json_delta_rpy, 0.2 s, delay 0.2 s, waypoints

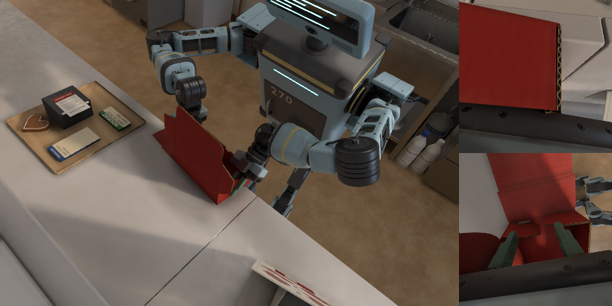R 436 -186 72, 1 -1 -100, -99 10 -1, 61. L 463 41 28, 70 -3 -72, 12 99 8, 13. Base. Camera 991 341 890, -56 -35 -75, -65 75 13

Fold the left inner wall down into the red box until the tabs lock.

{"right": {"position": {"x": -0.1, "y": -1.2, "z": -9.0}, "rotation": {"roll": 0.1, "pitch": 1.2, "yaw": -0.2}}, "left": {"position": {"x": 3.2, "y": 3.3, "z": -25.5}, "rotation": {"roll": 0.4, "pitch": -1.2, "yaw": 0.3}, "grip": 0.10}, "base": {"forward": -0.1, "left": -0.3, "turn_left": 0.0}}
